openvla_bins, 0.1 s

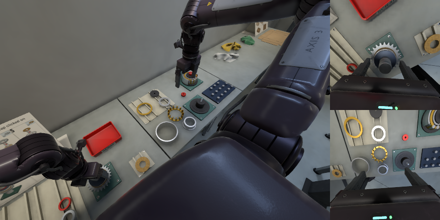R 107 -153 617, 0 62 79, 75 -52 41, 110. L -293 277 504, 0 62 79, 100 -6 5, 82. Base. Camera 674, 0 -61 -79

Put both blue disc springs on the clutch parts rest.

128 128 128 128 128 128 255 128 129 129 130 128 128 98 128 128 128
